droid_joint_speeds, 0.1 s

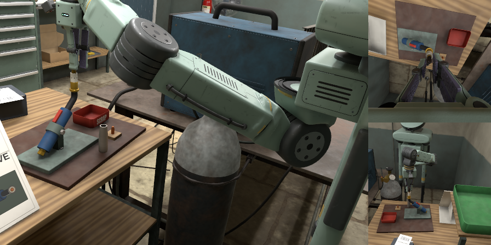R joints -49 113 75 70 72 110 -45, 779 96 252, 0 0 -100, 30 -95 1, 15. Torso joints 613. Camera 126 675 502, 43 -80 -42, -84 -52 12

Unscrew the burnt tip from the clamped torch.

[0.03, -0.11, -0.13, -0.04, 0.15, 0.10, 2.04, 0.88, 0.000]
